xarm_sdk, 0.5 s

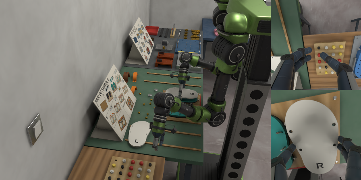R 276 -157 64, 0 0 -100, -7 -100 0, 109, tips 0 -62 146, 12 64 147, -12 64 147. L 358 460 152, 0 0 -100, 16 99 0, 22, tips 0 20 145, 12 -19 147, -12 -19 147. Base. Camera 270 1446 1139, 16 -81 -56, -98 -19 0
right.set_servo_cartesian([275.6, -157.1, 64.4, 179.8, -0.3, -3.8])
right.set_gripper_position(736)
right.move_thumb(0.0, -62.2, 145.5)
right.move_index(11.5, 64.2, 147.1)
right.move_middle(-11.5, 64.0, 146.8)
left.set_servo_cartesian([358.1, 460.4, 151.9, 179.9, -0.1, 170.7])
left.set_gripper_position(146)
left.move_thumb(0.0, 19.8, 145.5)
left.move_index(11.5, -19.0, 146.9)
left.move_middle(-11.5, -19.0, 146.6)
base.move(0.0, 0.0, 0.0)

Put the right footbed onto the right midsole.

right.set_servo_cartesian([274.2, -157.1, 50.9, 179.8, -0.2, -3.8])
right.set_gripper_position(636)
right.move_thumb(0.0, -36.1, 147.2)
right.move_index(11.5, 42.6, 149.4)
right.move_middle(-11.5, 42.3, 149.3)
left.set_servo_cartesian([358.2, 460.4, 151.8, 179.9, -0.1, 170.7])
left.set_gripper_position(148)
left.move_thumb(0.0, 20.1, 145.5)
left.move_index(11.5, -18.9, 146.9)
left.move_middle(-11.5, -19.1, 147.1)
base.move(0.2, -0.1, 0.0)
